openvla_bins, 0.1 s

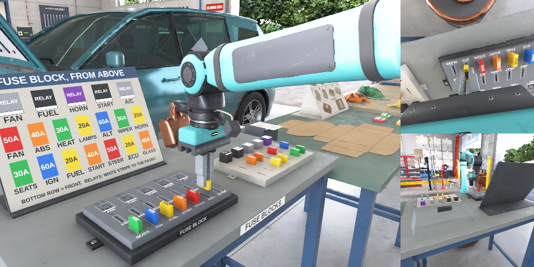R 9 98 670, -1 96 28, -68 20 -71, 8. Camera 354, 1 -96 -28

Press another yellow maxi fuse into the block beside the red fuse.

128 130 129 128 128 128 0
